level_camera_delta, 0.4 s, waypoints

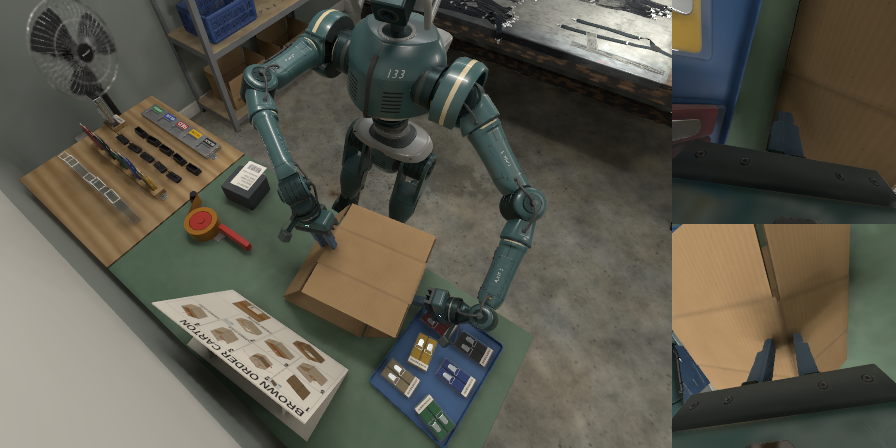R -47 797 430, 32 93 -17, -83 36 42, 27. L 171 921 316, -81 43 40, -39 -90 19, 0. Base. Camera 1830, -3 85 52, 100 3 0

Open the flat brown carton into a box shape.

R525526489501500501499 L538482481511501521500 B500500500
